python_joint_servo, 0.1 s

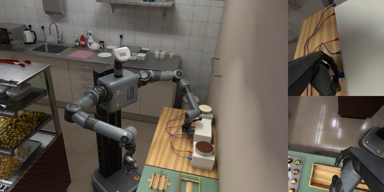R joints 72 83 -77 96 -102 71 29, 604 -344 251, 81 -10 -58, -59 -20 -78, 13, tips 17 26 108, 26 67 109, 6 44 75, -13 40 67. L joints 62 78 -98 84 -86 63 -13, 469 391 35, 34 -21 -92, 78 -47 40, 0, tips 17 -36 107, 24 -53 109, 6 -44 67, -13 -42 59. Torso joints 726. Base. Camera 1265 -940 1254, -62 61 -49, 69 72 3
right.servo_j([1.260, 1.445, -1.338, 1.683, -1.780, 1.234, 0.512])
right.gripper.move(0.013)
right.move_thumb(0.017, 0.026, 0.108)
right.move_index(0.026, 0.067, 0.109)
right.move_middle(0.006, 0.044, 0.075)
right.move_ring(-0.013, 0.040, 0.067)
left.servo_j([1.088, 1.361, -1.714, 1.472, -1.498, 1.104, -0.226])
left.gripper.move(0.000)
left.move_thumb(0.017, -0.036, 0.107)
left.move_index(0.024, -0.053, 0.109)
left.move_middle(0.006, -0.044, 0.067)
left.move_ring(-0.013, -0.042, 0.059)
torso.move(0.726)
base.move(0.000, 0.000, 0.000)

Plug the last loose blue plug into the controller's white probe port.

right.servo_j([1.260, 1.441, -1.339, 1.679, -1.781, 1.235, 0.511])
right.move_index(0.026, 0.066, 0.109)
right.move_ring(-0.013, 0.040, 0.066)
left.servo_j([1.086, 1.344, -1.709, 1.435, -1.485, 1.110, -0.241])
left.move_thumb(0.018, -0.038, 0.107)
left.move_index(0.025, -0.050, 0.108)
left.move_middle(0.006, -0.044, 0.066)
left.move_ring(-0.014, -0.042, 0.060)
